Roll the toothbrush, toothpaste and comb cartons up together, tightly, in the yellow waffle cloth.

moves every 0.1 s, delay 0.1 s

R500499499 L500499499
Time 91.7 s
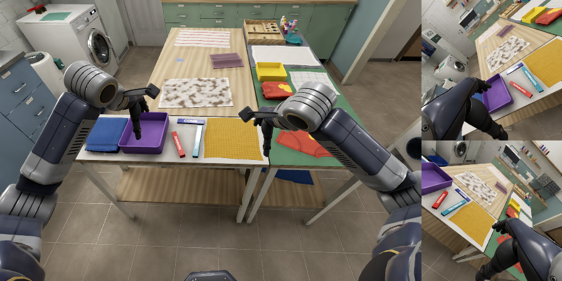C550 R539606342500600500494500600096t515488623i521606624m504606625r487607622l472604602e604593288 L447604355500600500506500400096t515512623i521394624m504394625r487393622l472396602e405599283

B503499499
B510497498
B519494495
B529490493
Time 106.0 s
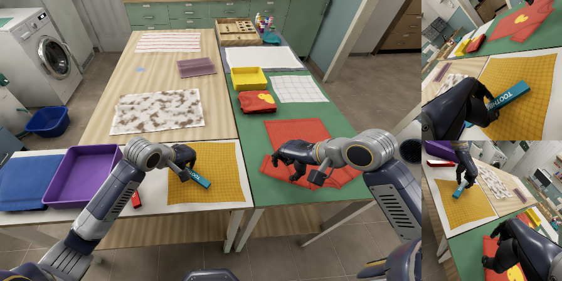C550 R556624324500600500439500579028t515517624i515576625m507544574r490540566l478539559e612607247 L481644336499600499444499417009t515470624i515436625m507455563r490457556l478459551e421625261

L515500502500483499500
L516500502500483499500
L515501501500482500500
L515500501500482500500
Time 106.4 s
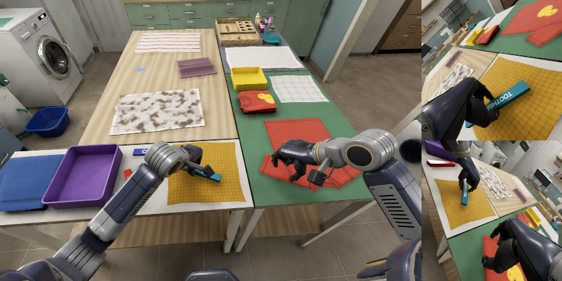C550 R556624324500600500439500579028t515517624i515576625m507544574r490540566l478539559e612607247 L488644337500600500468500405009t515470624i515436625m507455563r490457556l478459551e427626265

L515500501500483500500
L512503501500485500500
L509506501501488500500
L505510500500491500500e506499505
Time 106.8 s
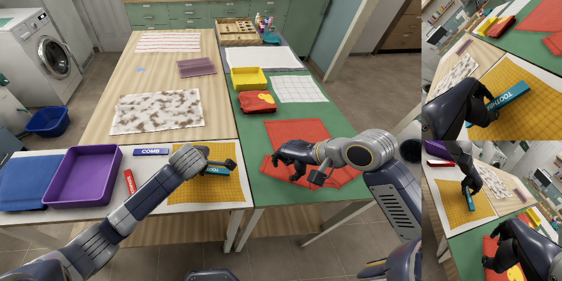C550 R556624324500600500439500579028t515517624i515576625m507544574r490540566l478539559e612607247 L495645338500600499493499400009t515470624i515436625m507455563r490457556l478459551e433625271

L501514499500493500500e503500501
L499512499500495500500
L499506499
hold
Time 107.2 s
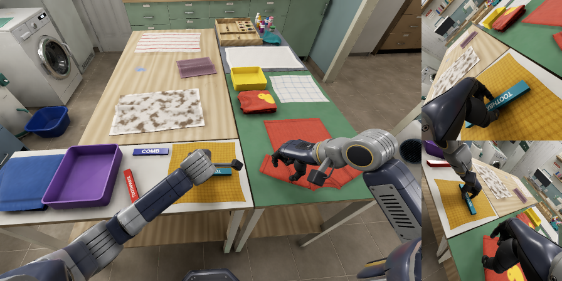C550 R556624324500600500439500579028t515517624i515576625m507544574r490540566l478539559e612607247 L496650338500600499505499400009t515470624i515436625m507455563r490457556l478459551e435625271

hold
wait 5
L499500499t501495499i501505499
L499501499t500499500i500501500
Lt500502500i500499500
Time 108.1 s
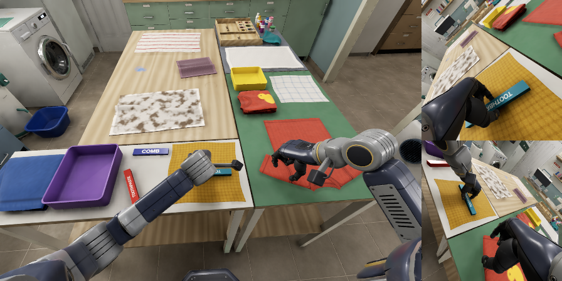C550 R556624324500600500439500579028t515517624i515576625m507544574r490540566l478539559e612607247 L496651338500600499505499400010t515470624i515435625m507455563r490457556l478459551e435625271

L499498498t500503500i500497500
L497487498500503500500t500504500i500496500
L494476498500507500500t500507500i500494500m500501503r500501502l500501501
L483480496500511500500i500496500m500500506r501503503l501503503
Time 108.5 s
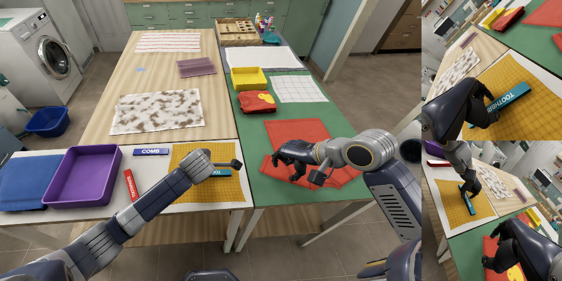C550 R556624324500600500439500579028t515517624i515576625m507544574r490540566l478539559e612607247 L495647338500600499501499400015t515474624i515431625m507455563r490457556l478459551e434625271

L472491493500515500500m500500506r500502506l501502505
L465497491500517500500i500499500m500500506r500501504
L463498490500518500500m500501505r500500503e483508467
L463499490500518500500m500500502r500500502l500499503e486505469
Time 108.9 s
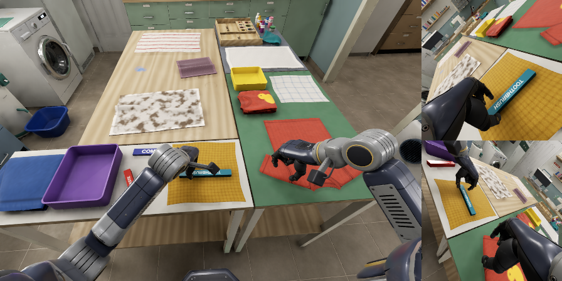C550 R556624324500600500439500579028t515517624i515576625m507544574r490540566l478539559e612607247 L483643335500600500479499402022t515479624i515428625m507456570r490460561l479461556e429627263

L463499491500518500500m500500502r500500502l500500504e489504471
L463499492500519500500m500500502r500500502l500500503e491502476
L462500491500519500500r500500502e490500481
L462500491500518500500r500500502e488498486
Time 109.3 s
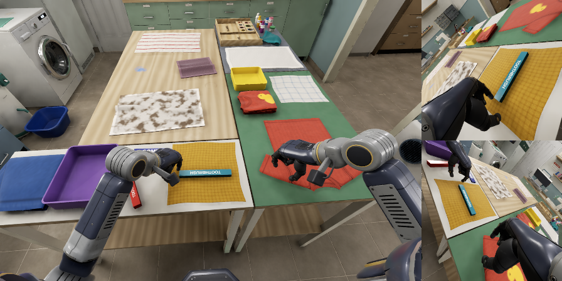C550 R556624324500600500439500579028t515517624i515576625m507544574r490540566l478539559e612607247 L467643332500600500453500412022t515479624i515428625m507456573r490460564l478461559e424629250

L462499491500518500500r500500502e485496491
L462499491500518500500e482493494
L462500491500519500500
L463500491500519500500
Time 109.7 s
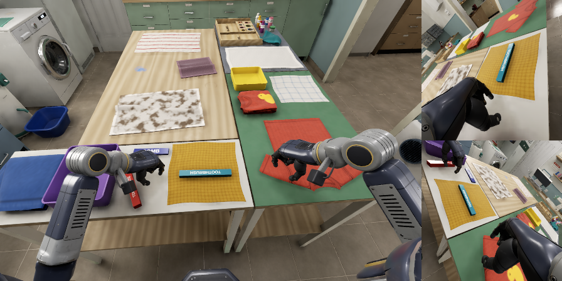C550 R556624324500600500439500579028t515517624i515576625m507544574r490540566l478539559e612607247 L451643328500600500430500428022t515479624i515428625m507457574r490460566l478461559e418628245

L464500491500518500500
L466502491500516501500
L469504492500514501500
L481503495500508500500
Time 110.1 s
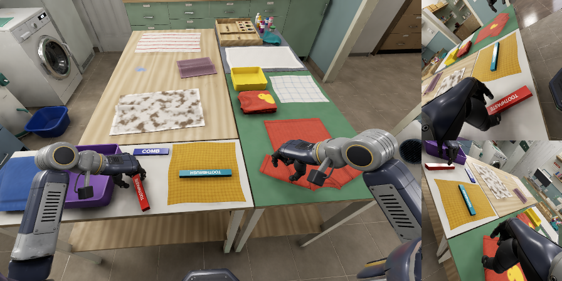C550 R556624324500600500439500579028t515517624i515576625m507544574r490540566l478539559e612607247 L436644324500600500414500449022t515479624i515428625m507457574r490460566l478461559e410624244

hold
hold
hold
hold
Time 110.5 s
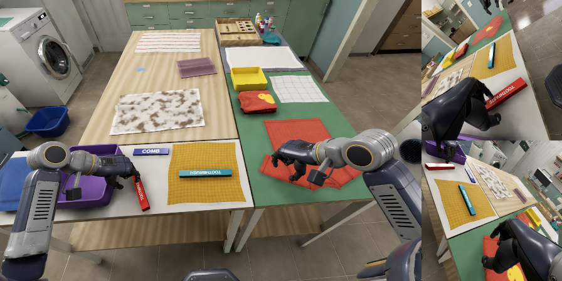C550 R556624324500600500439500579028t515517624i515576625m507544574r490540566l478539559e612607247 L432644323500600500412500452022t515479624i515428625m507457574r490460566l478461559e408622244

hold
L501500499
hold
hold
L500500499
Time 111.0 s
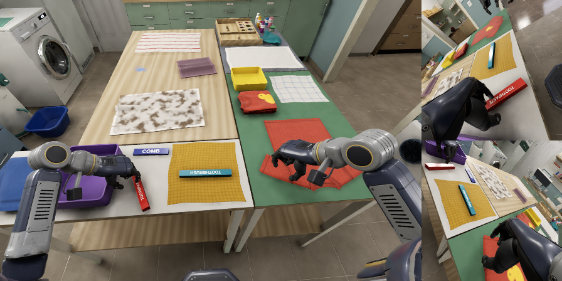C550 R556624324500600500439500579028t515517624i515576625m507544574r490540566l478539559e612607247 L433644323500600500412500452022t515479624i515428625m507457574r490460566l478461559e408623244

hold
L501500499
L509502496
L518504494
L518505494
L513507495
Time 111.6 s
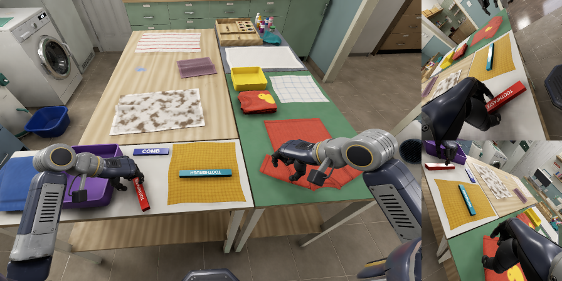C550 R556624324500600500439500579028t515517624i515576625m507544574r490540566l478539559e612607247 L437645322500600500412500452022t515479624i515428625m507457574r490460566l478461559e411624243

L507510497
L502512499
L500508499
Le497499499
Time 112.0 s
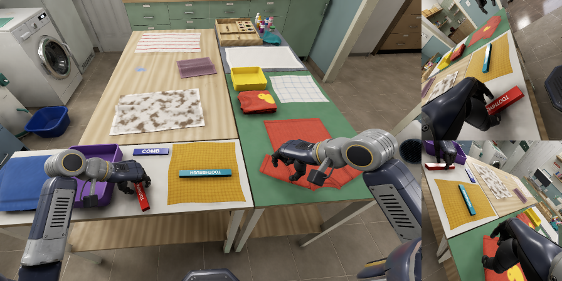C550 R556624324500600500439500579028t515517624i515576625m507544574r490540566l478539559e612607247 L440650321500600500412500452022t515479624i515428625m507457574r490460566l478461559e415626241

hold
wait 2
L500500499
Lt501495500i500505500
L500501499
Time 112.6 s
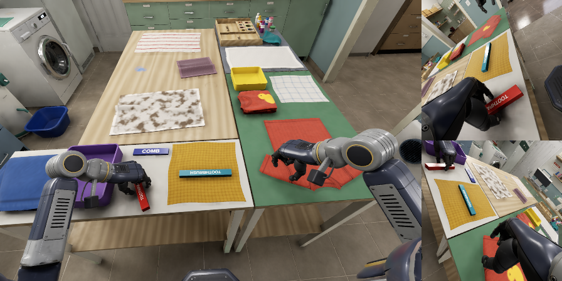C550 R556624324500600500439500579028t515517624i515576625m507544574r490540566l478539559e612606247 L440650321500600500412500452022t515479624i515428625m507457574r490460566l478461559e414626241

Lt500495500i500505500
Lt500496500i500505500
Lt500496500i500505500
Lt500496500i500505500
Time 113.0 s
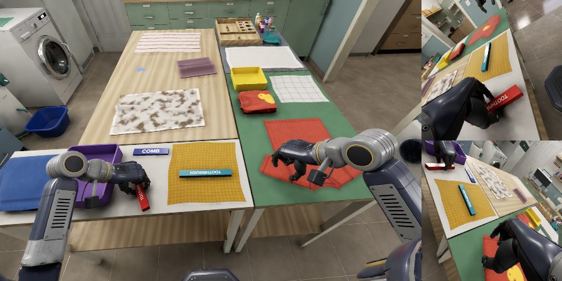C550 R556624324500600500439500579028t515517624i515576625m507544574r490540566l478539559e612606247 L440651321500600500412500452014t515473624i515433625m507457574r490460566l478461559e414626240

Lt500500499i500501500
Lt500496499i501505499r500500499
Lt500491497i501509497m500500497r500500497l501500498
Lt501488497i502511496
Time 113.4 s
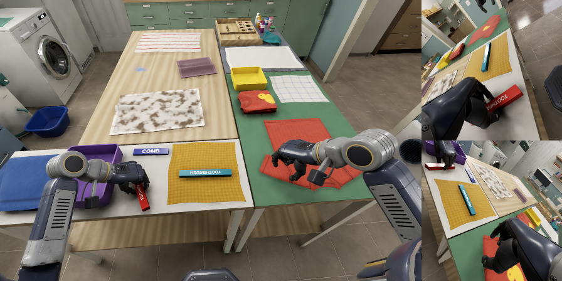C550 R556624324500600500439500579028t515517624i515576625m507544574r490540566l478539559e612606247 L440651321500600500412500452011t515472624i515436626m507456574r490460566l478461559e414626241

L499498499m500500497r500500497l501499497
L500493499i501510497m500500497r500500497
L502486499t501489497m500500497l501500498
L506479499m500500497r500500497l500500498
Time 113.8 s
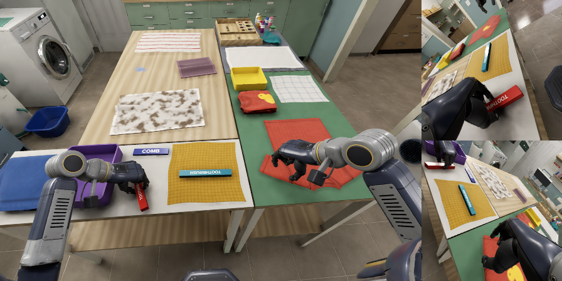C550 R556624324500600500439500579028t515517624i515576625m507544574r490540566l478539559e612606247 L440650321500600500412500452010t515471624i516437625m507456571r490460562l479460556e414626241

L506480499
L503490499m500500497r500499497l500500498
hold
Li502511497m500500497r500499498l500499498
